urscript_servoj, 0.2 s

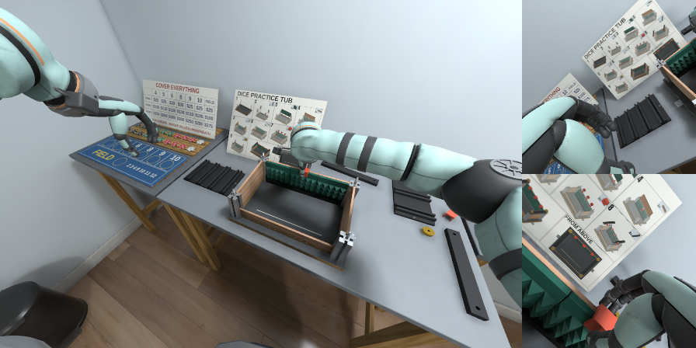R joints 99 30 -81 74 85 -94 116, 639 -27 118, 2 0 -100, 95 -31 2, 31, tips 13 18 104, 20 61 106, 6 61 105. L joints 54 103 -9 122 125 -100 75, 430 332 322, 0 0 -100, -100 0 0, 40, tips 13 -13 105, 20 -65 106, 6 -66 106. Torso joints 208. Base. Camera 170 20 516, 72 17 -67, 20 -98 -3
servoj([1.7286, 0.5170, -1.4190, 1.2828, 1.4796, -1.6443, 2.0314]) # right
rq_move(158) # right
set_thumb([0.013, 0.018, 0.104]) # right
set_index([0.020, 0.061, 0.106]) # right
set_middle([0.006, 0.061, 0.105]) # right
servoj([0.9366, 1.7942, -0.1572, 2.1266, 2.1861, -1.7435, 1.3125]) # left
rq_move(127) # left
set_thumb([0.013, -0.013, 0.105]) # left
set_index([0.020, -0.065, 0.106]) # left
set_middle([0.006, -0.066, 0.106]) # left
set_torso([0.208])
set_base([0.000, 0.000, 0.0000])

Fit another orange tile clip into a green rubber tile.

servoj([1.7409, 0.5221, -1.4119, 1.2834, 1.4959, -1.6567, 2.0273]) # right
rq_move(156) # right
set_thumb([0.013, 0.017, 0.104]) # right
set_base([0.000, 0.000, 0.0001])
